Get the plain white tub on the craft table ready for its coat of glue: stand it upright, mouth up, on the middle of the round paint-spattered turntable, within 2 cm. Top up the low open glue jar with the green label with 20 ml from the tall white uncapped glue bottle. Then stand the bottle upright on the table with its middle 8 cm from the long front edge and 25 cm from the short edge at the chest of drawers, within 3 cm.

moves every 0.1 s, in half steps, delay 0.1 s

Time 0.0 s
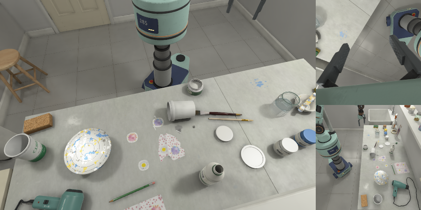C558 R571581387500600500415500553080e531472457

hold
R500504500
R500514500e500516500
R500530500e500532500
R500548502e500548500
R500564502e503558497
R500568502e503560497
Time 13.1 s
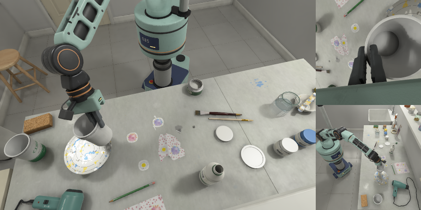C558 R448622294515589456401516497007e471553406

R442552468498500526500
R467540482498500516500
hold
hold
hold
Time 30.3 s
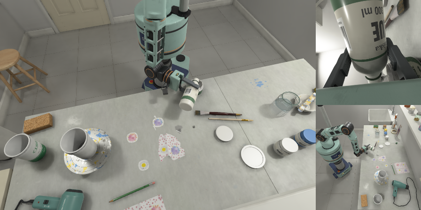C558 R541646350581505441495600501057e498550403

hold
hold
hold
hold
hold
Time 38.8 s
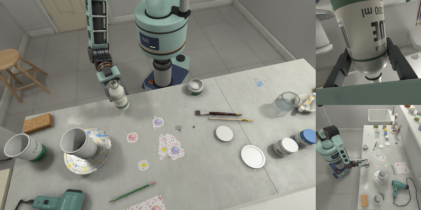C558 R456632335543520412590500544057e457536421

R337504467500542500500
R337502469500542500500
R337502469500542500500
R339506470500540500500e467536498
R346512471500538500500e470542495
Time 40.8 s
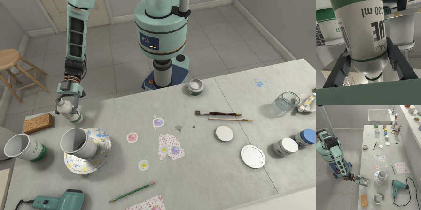C558 R400643324498521402600500498059e442554420

hold
hold
R501498506
R500494525
R501488548
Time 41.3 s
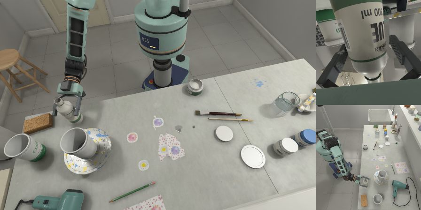C558 R400643324498521402600500498080e442554420

R500480576
R502470595e498444533
R502456603
R502446595
R502448577
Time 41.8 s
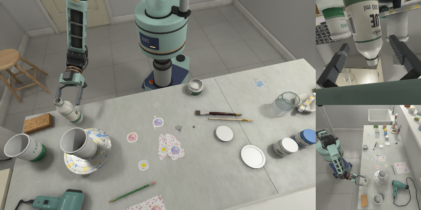C558 R400639337498521402600500498080e441546425

R503458556
R500474533
R500486516
hold
hold
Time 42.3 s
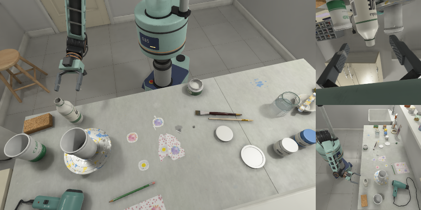C558 R400632348498521402600500498080e442537430

hold
hold
hold
hold
hold
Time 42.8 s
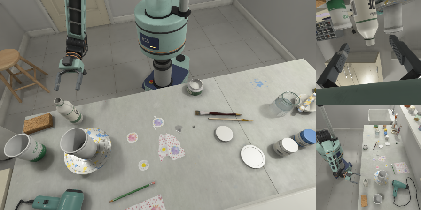C558 R400632348498521402600500498080e442537431

hold
hold
hold
hold
hold
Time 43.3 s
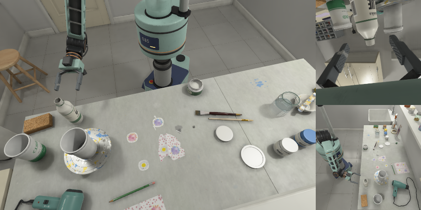C558 R401632348498521402600500498080e442537431

hold
hold
hold
hold
hold
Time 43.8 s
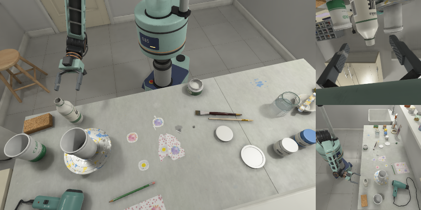C558 R401632348498521402600500498080e442537431

hold
hold
hold
hold
hold
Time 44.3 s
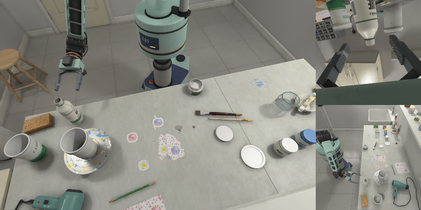C558 R401632348498521402600500498080e442537431

done
